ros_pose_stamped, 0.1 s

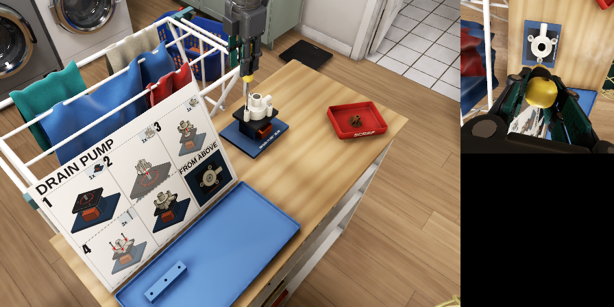R 812 -199 290, 0 0 -100, -96 27 -1, 31. Camera 418 387 817, 37 -51 -78, -80 -60 0
pose: {position: {x: 0.8121, y: -0.1993, z: 0.2902}, orientation: {x: -0.602, y: 0.798, z: -0.003, w: 0.001}}
gripper: {position: 0.0307}

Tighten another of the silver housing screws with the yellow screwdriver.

pose: {position: {x: 0.8070, y: -0.1978, z: 0.2937}, orientation: {x: -0.752, y: 0.659, z: -0.003, w: 0.000}}
gripper: {position: 0.0220}
